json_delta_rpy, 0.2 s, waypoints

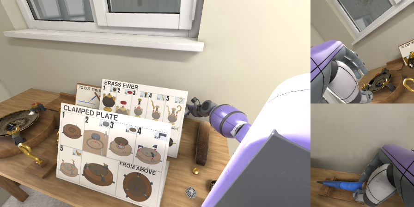R 493 -596 35, 56 50 -66, 54 -82 -17, 7, tips 16 31 124, 15 62 125, 7 45 62, -10 43 56. L 567 239 333, 50 -29 -82, -70 41 -58, 33, tips 15 -23 124, 24 -70 125, 6 -71 125, -10 -40 66. Base. Head -45 35. Camera 135 -62 565, 58 -58 -57, -71 -71 0

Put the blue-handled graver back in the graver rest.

{"right": {"position": {"x": 0.0, "y": 0.0, "z": -3.7}, "rotation": {"roll": -0.1, "pitch": 0.1, "yaw": -0.2}, "grip": 0.00, "thumb": {"thumb_x": 0.9, "thumb_y": 21.1, "thumb_z": -7.9}, "index": {"index_x": 4.4, "index_y": -21.6, "index_z": -8.2}, "middle": {"middle_x": 0.0, "middle_y": 0.1, "middle_z": 0.0}, "ring": {"ring_x": 0.0, "ring_y": -0.4, "ring_z": 0.0}}, "left": {"position": {"x": 0.0, "y": 0.0, "z": -0.1}, "thumb": {"thumb_x": -0.7, "thumb_y": -0.9, "thumb_z": -0.1}, "middle": {"middle_x": 0.0, "middle_y": 0.8, "middle_z": -0.1}, "ring": {"ring_x": 0.0, "ring_y": 0.0, "ring_z": -0.6}}, "base": {"forward": 0.1, "left": 0.1, "turn_left": 0.0}, "head": {"pan": 0.1, "tilt": 0.0}}
